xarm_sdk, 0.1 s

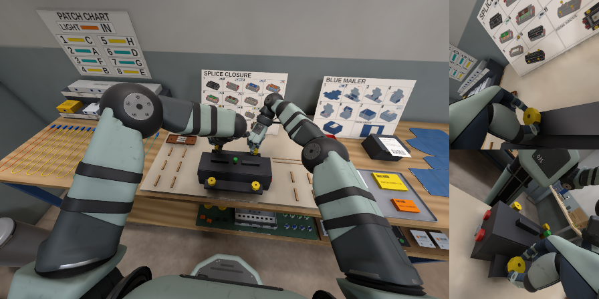R 564 -78 102, 0 0 -100, -81 58 0, 14, tips 14 22 105, 12 59 106, 5 38 53, -8 36 47. L 563 83 101, 0 0 -100, -83 -56 0, 15, tips 11 -21 104, 12 -58 105, 6 -37 53, -9 -36 47. Base. Head 6 49. Camera 133 8 586, 65 7 -75, 10 -99 0
right.set_servo_cartesian([564.5, -77.6, 101.9, 180.0, 0.0, -125.6])
right.set_gripper_position(149)
right.move_thumb(13.8, 21.9, 104.6)
right.move_index(12.4, 59.4, 106.0)
right.move_middle(5.3, 37.7, 53.0)
right.move_ring(-8.5, 35.8, 47.0)
left.set_servo_cartesian([562.6, 83.2, 101.0, -179.9, -0.1, -55.7])
left.set_gripper_position(154)
left.move_thumb(10.8, -20.7, 104.5)
left.move_index(12.1, -58.5, 105.1)
left.move_middle(5.7, -37.5, 53.0)
left.move_ring(-8.8, -35.9, 46.5)
base.move(0.0, 0.0, 0.0)
head.move(5.9, 48.8)

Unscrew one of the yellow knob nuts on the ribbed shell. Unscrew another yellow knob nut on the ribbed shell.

right.set_servo_cartesian([564.5, -77.8, 102.0, 179.9, 0.0, -126.1])
right.set_gripper_position(154)
right.move_thumb(13.5, 21.6, 104.4)
right.move_index(12.2, 58.9, 105.6)
right.move_middle(5.3, 37.8, 52.9)
right.move_ring(-8.4, 35.8, 47.0)
left.set_servo_cartesian([562.9, 82.8, 100.2, -180.0, -0.1, -56.2])
left.set_gripper_position(157)
left.move_thumb(11.4, -21.1, 104.1)
left.move_index(12.3, -58.6, 104.8)
left.move_middle(5.7, -37.6, 53.0)
left.move_ring(-8.8, -35.9, 46.4)
base.move(0.1, 0.0, 0.0)
